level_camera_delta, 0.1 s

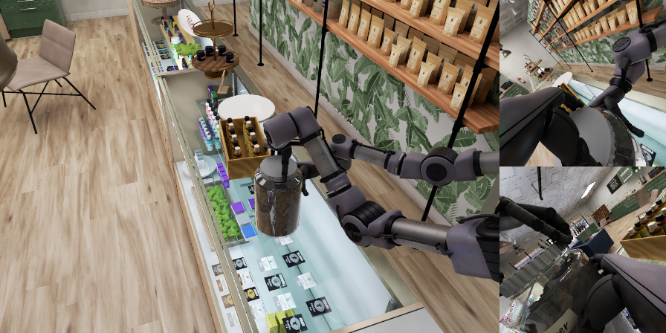R 95 854 983, -56 26 -78, -81 0 58, 96, tips 15 -32 111, 28 123 112, 5 122 115, -17 119 114, -42 111 97. L 88 756 970, 0 100 0, -7 0 -100, 96, tips 20 22 119, 26 -107 124, 5 -111 122, -16 -106 122, -40 -103 102. Base. Camera 1969, -1 62 79, 100 2 0

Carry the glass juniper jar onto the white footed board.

R500501493500498500500t500504502i506493503m499492503r494496502l500500500 L494479495501498498500t496504497i501488492m500489493r499493495l498489492 B500500500
